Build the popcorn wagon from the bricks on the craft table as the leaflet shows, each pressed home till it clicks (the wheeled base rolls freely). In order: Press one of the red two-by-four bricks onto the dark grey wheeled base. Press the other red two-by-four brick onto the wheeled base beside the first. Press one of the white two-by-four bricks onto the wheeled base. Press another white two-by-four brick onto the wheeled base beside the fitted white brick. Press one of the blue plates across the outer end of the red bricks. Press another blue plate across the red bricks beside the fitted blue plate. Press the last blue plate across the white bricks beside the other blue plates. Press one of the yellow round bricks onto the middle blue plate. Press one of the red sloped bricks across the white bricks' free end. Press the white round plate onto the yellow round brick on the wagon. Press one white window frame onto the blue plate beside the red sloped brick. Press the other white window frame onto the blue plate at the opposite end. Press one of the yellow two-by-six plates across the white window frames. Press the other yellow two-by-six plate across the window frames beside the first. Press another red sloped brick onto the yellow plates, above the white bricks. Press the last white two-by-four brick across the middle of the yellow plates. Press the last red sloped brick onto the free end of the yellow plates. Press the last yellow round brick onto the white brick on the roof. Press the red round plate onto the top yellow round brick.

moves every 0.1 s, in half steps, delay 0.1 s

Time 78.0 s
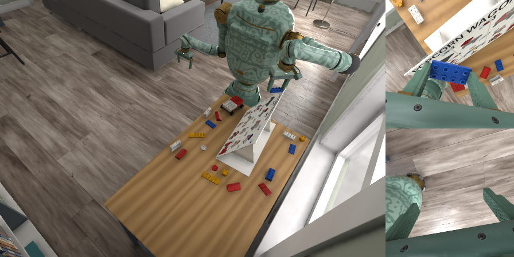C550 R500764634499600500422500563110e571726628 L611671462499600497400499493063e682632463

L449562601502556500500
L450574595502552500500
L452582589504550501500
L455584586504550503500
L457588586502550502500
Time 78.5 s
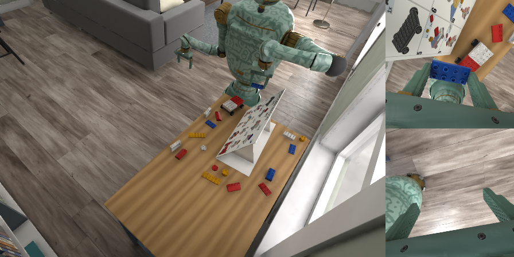C550 R500764634499600500422499563110e571726628 L597689486500600498409501540063e663633457

L458590582502546502500
L461596577502542500500
L472604558502532500500e410552505
L483606538500520502500
L493588519500510502500
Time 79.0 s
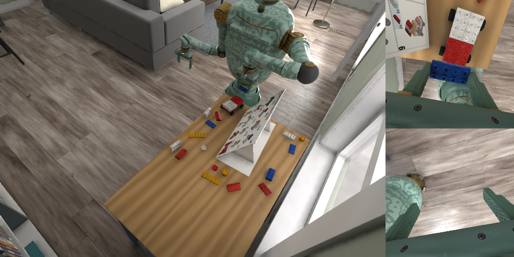C550 R500764634499600500422500563110e571726628 L587713505500600498430501571063e636643455

L499566508
L502540502
L502518502
hold
L500502502
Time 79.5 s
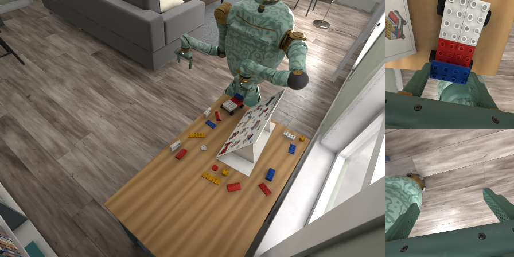C550 R500764634499600500422500563110e571726628 L586728508499600498433500574063e632652456

hold
hold
L500506500502500500500
L500512500504500501500
L500512500
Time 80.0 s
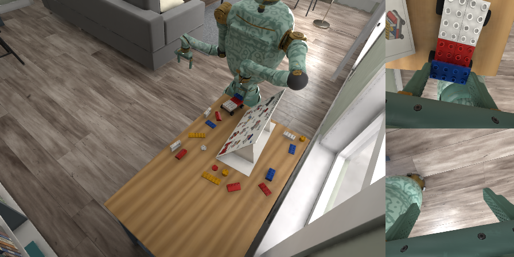C550 R500764634499600500422500563110e571726628 L586728508499600498433500574063e632653456

L500508502
L500506502
hold
L500502500
hold
